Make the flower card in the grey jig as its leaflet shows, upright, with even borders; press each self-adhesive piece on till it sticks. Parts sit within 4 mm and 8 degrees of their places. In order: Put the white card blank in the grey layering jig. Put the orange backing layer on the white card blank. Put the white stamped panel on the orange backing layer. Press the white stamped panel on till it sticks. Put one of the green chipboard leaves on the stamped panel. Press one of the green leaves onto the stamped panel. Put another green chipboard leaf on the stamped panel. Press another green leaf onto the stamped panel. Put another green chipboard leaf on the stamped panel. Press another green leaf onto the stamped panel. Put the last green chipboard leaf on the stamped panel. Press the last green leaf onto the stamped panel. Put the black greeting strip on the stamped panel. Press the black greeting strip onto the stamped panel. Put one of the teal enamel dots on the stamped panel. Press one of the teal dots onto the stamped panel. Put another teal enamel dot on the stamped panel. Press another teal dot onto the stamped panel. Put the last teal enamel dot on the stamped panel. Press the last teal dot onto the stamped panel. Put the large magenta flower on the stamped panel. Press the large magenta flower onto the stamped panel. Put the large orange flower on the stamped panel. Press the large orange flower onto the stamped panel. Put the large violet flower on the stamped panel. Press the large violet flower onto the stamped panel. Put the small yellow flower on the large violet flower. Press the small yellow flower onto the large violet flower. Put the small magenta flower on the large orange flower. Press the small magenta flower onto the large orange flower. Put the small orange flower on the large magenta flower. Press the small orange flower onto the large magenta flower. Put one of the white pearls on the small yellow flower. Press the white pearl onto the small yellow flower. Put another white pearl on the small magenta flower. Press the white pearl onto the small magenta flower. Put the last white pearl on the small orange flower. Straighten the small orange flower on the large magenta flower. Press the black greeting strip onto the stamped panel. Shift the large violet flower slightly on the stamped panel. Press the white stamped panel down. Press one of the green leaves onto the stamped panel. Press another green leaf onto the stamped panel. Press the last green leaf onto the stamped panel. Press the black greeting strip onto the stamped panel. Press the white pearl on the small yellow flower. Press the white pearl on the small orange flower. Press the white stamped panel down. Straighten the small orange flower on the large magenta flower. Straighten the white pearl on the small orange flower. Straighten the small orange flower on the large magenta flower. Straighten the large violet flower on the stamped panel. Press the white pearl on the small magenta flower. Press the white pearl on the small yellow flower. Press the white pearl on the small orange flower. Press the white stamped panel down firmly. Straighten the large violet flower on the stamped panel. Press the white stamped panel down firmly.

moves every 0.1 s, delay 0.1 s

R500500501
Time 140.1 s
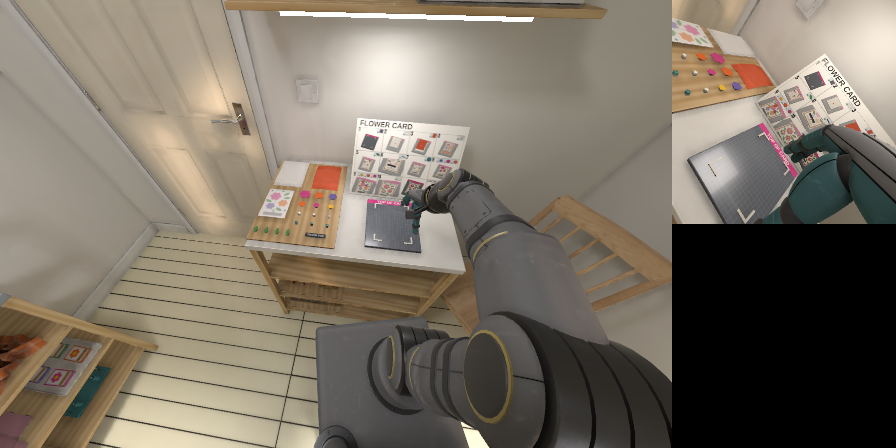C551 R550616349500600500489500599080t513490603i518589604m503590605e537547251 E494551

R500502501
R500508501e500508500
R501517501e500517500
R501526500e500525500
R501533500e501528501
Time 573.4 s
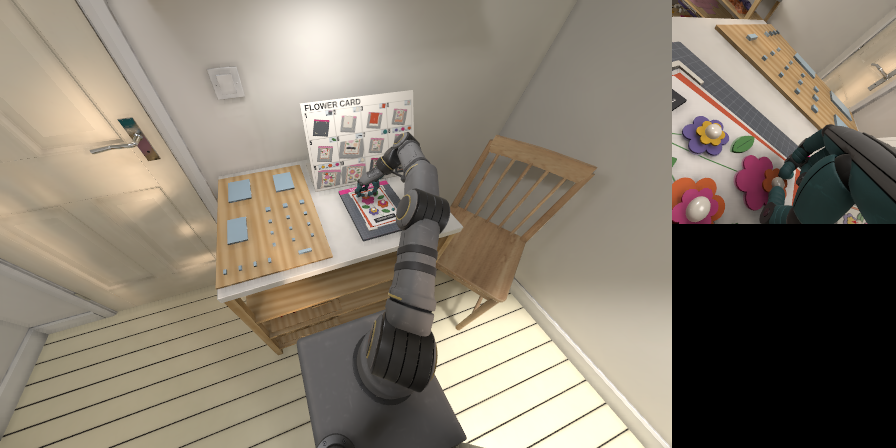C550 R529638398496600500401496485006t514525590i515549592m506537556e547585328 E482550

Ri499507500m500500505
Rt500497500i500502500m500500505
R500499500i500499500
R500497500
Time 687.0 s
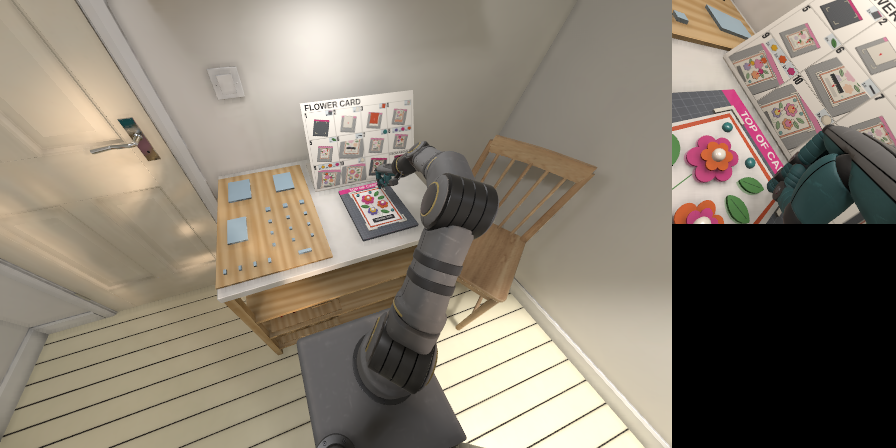C550 R541632402497600504445495583000t518537568i515538604m505536562e548561309 E482550

R487508457
R490515469i500501500
R494517482
R497514492i500501500
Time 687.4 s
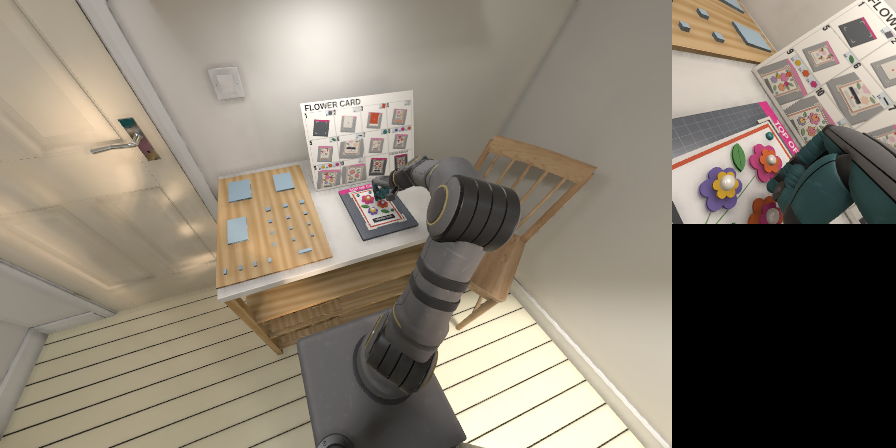C550 R536633392497600505445494583000t518537568i515538604m505536562e544553301 E482550

R499511497i500501500
R500509499
R500508500i500501500
R500508500i500501500
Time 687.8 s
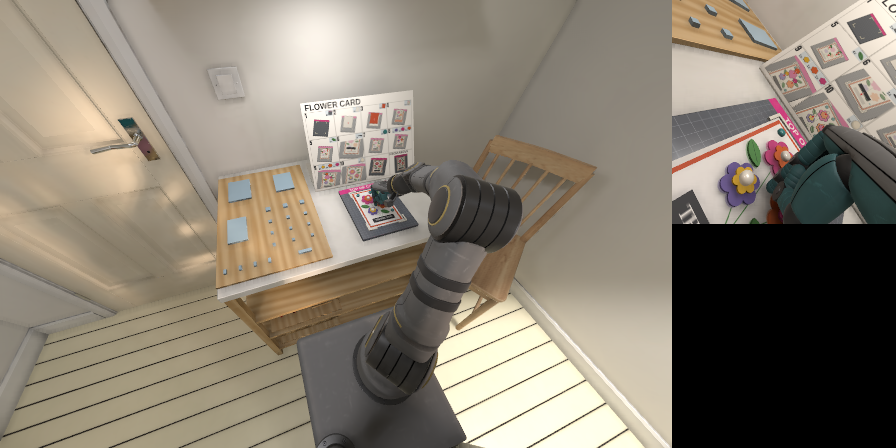C550 R537637388497600505445494583000t518537568i515537603m505536562e546553299 E482550

hold
R500508500i499502501
Ri499503501
hold
Ri499504501
Ri499505502
Ri499506502
hold
Ri499506502
Ri498507502
hold
Ri498507502
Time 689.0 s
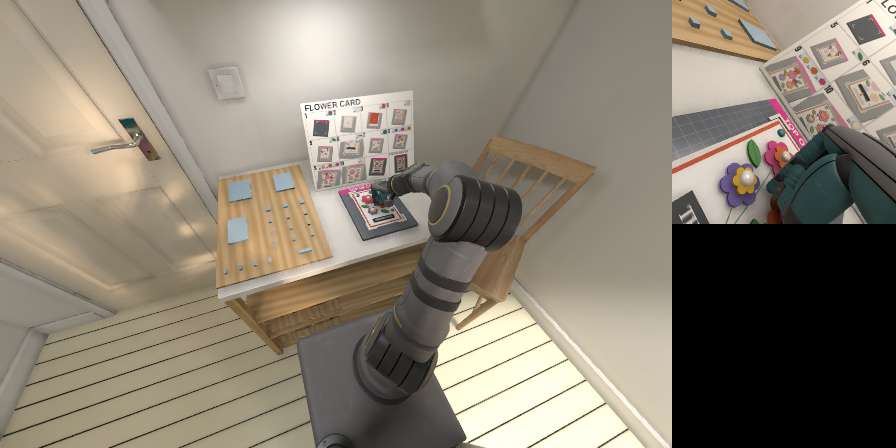C550 R533638391497600505444494583000t518537568i515537604m505536562e543554302 E482550

Ri498508502
hold
Ri498509502
hold
Ri498510503
hold
Ri498511503
Ri498512503
Ri497513503
hold
R500509501
hold
hold
Ri497513503
hold
Ri497514503
hold
hold
Ri497515503
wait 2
R500506501
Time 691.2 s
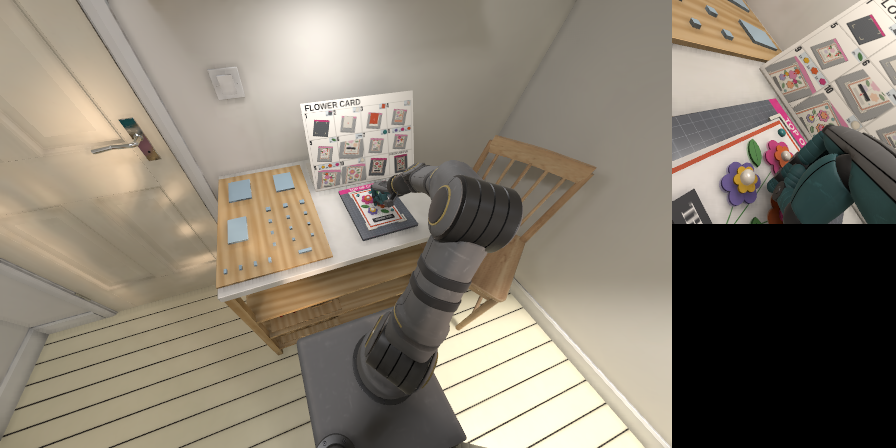C550 R533637391497600505444494583000t518537568i515538604m505536562e543554302 E482550

R500502501i497516503
R500499501i497516503
R500496502i497516503
hold
R500497501
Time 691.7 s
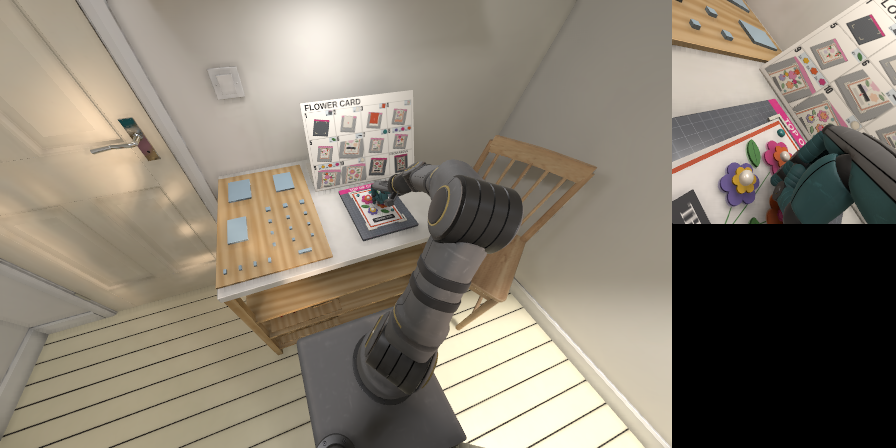C550 R537636388497600504445495583000t518537568i513549607m505536562e546553298 E482550

Ri501496499
Ri501492498
Ri501491498
hold
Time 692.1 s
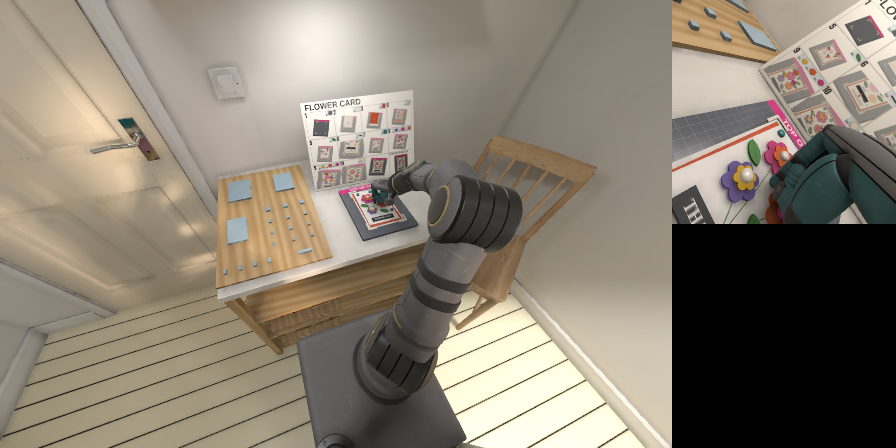C550 R537636388497600504445495583000t518537568i514542605m505536562e546553298 E482550

Ri500499500
R501497501
R502494501
R504495503
R506497504
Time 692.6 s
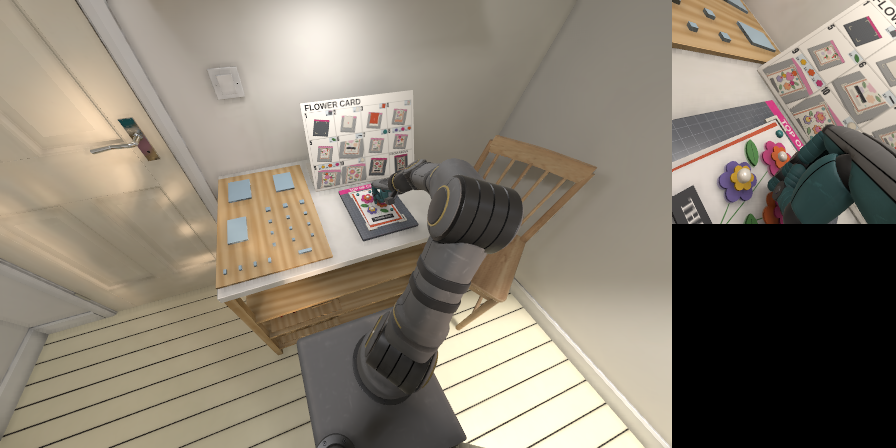C550 R538635388497600504445495583000t518537568i514540605m505536562e546553298 E482550

R508499505
R508500505
R507501503
R505500502
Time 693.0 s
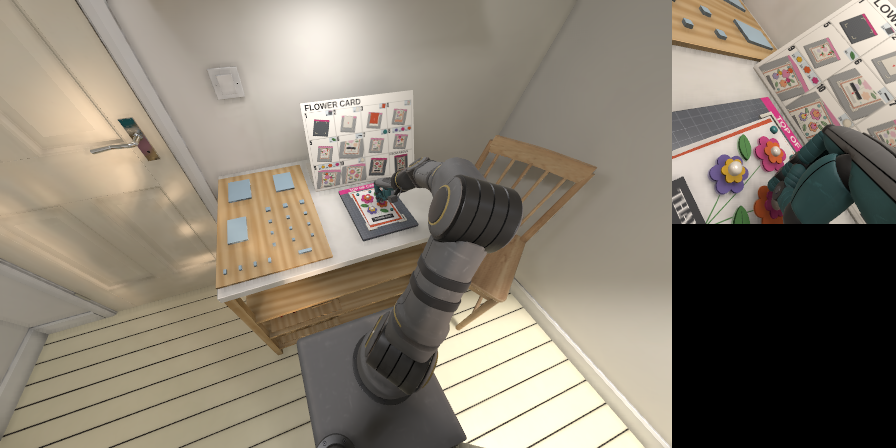C550 R540634389497600504445495583000t518537568i514540605m505536562e546554299 E482550

R503500501
R502500501
hold
R501500501
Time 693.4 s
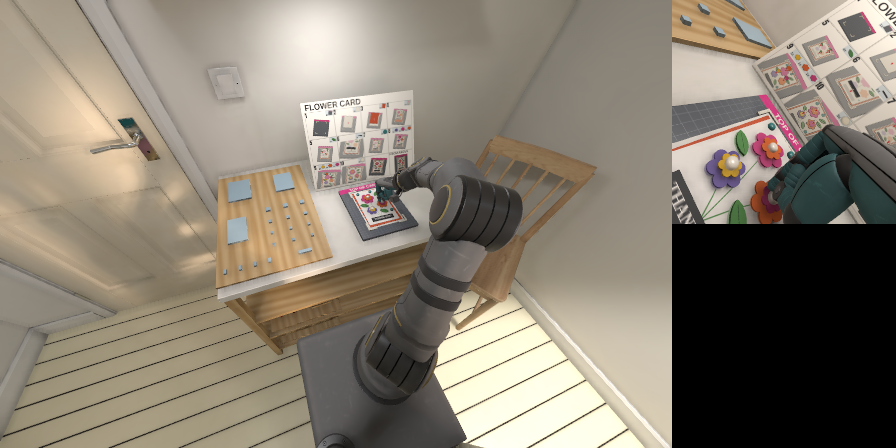C550 R541635390497600504445495583000t518537568i514540605m505536562e547554299 E482550

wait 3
R499500500
R497498500
R494494503
R490490507
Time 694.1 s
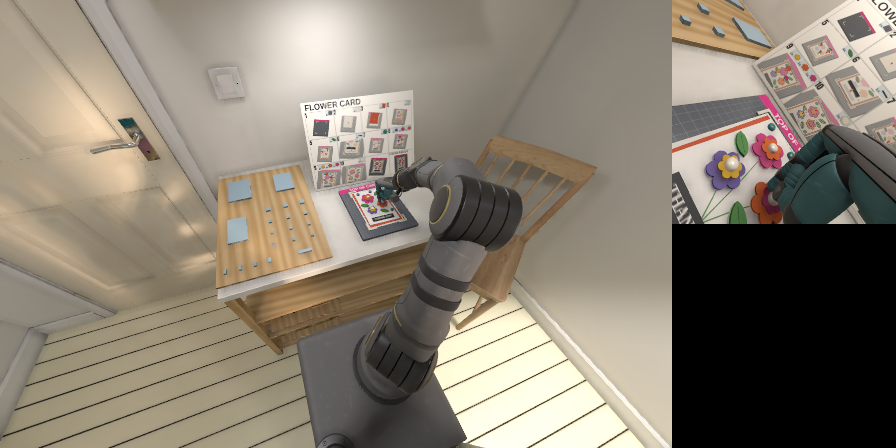C550 R541634390497600504445495583000t518537568i514540605m505536562e547554299 E482550

R484491515
R479494521
R476499524
R476502524
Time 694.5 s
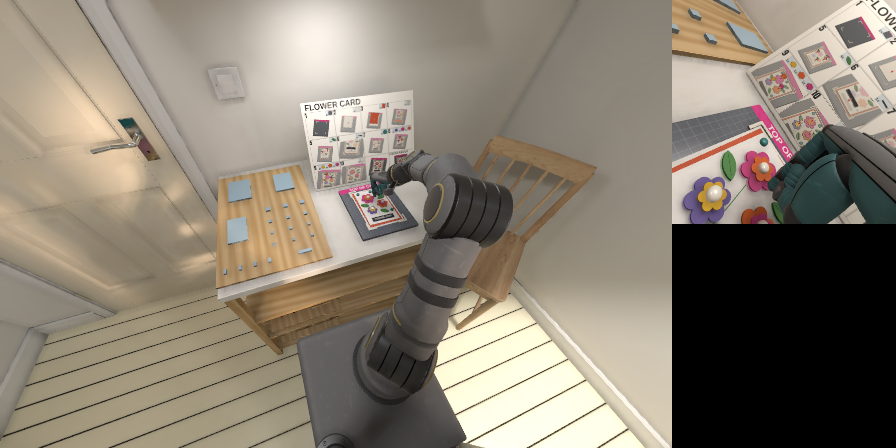C550 R537632394497600504445495583000t518537568i514540605m505536562e546554301 E482550

R482506518
R490509511
R496508504
R499505500
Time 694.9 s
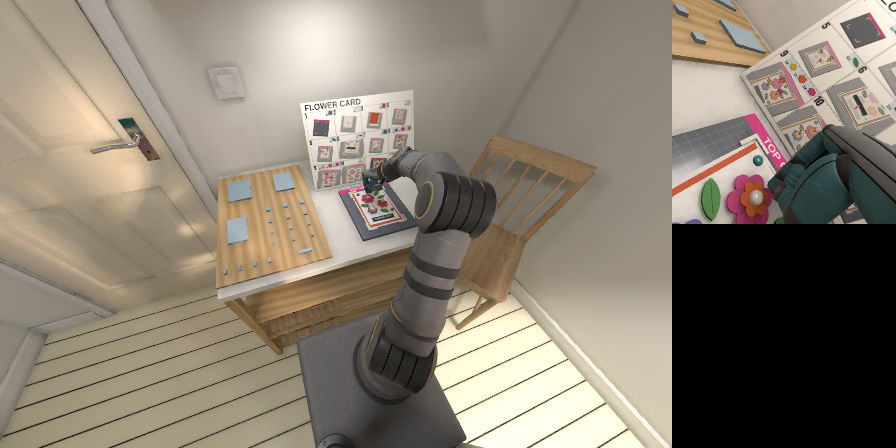C550 R530634400497600504445495583000t518537568i514540605m505536562e544557306 E482550

R500502498
hold
R501500498
R501500498
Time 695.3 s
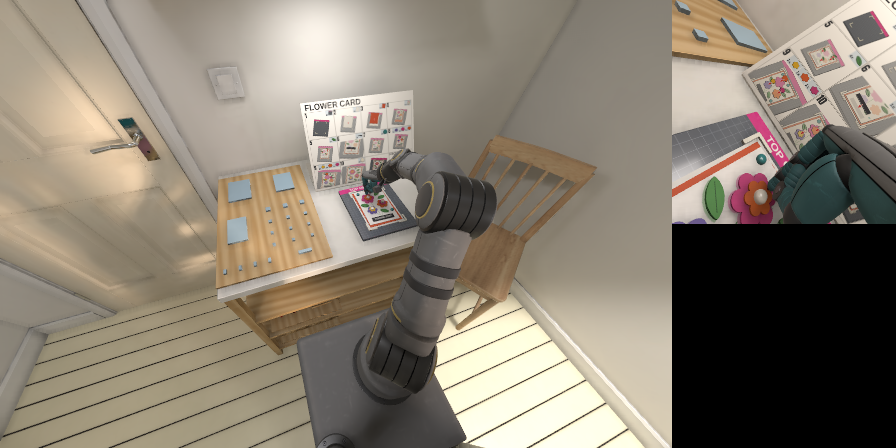C550 R530635400497600504445495583000t518537568i514540605m505536562e545557306 E482550

R501500498
R501499498
hold
hold
